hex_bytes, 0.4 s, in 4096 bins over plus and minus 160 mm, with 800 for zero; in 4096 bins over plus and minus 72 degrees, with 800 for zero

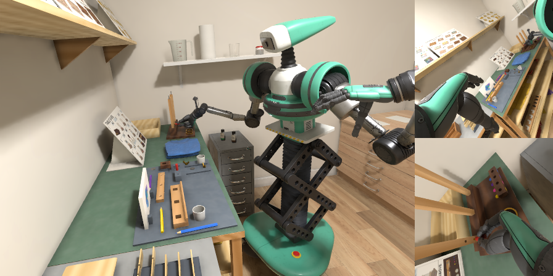R -235 459 1609, -96 28 -11, 9 62 78, 0, tips 15 39 123, 24 52 125, 6 58 127, -10 42 56, -21 39 53. L 334 205 627, -43 87 24, 76 49 -43, 96, tips 15 12 123, 21 -106 124, 4 -106 125, -13 -107 122, -28 -104 102. Base. Camera 1315, -3 34 94, 100 8 0

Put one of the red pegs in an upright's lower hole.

80F7F585B800800800FFF800800800800800800800800800800800800800800800800800800800800800000800800800800800800800800800800800800800800800800800800
